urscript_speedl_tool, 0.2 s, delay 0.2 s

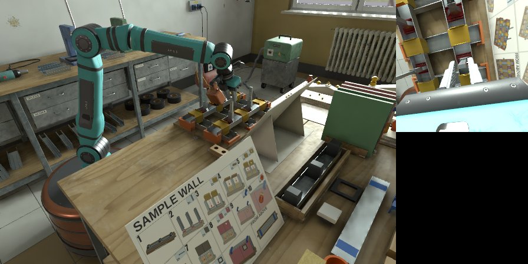R 140 484 1053, 24 94 24, 71 0 -70, 26. Base. Camera 664, -2 53 85, 100 4 0

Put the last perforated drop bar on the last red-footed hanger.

speedl(in_tool([0.014, -0.057, -0.186, 0.00, 0.00, 0.00]), a=5)
rq_move(195)
set_base([0.000, 0.000, 0.00])
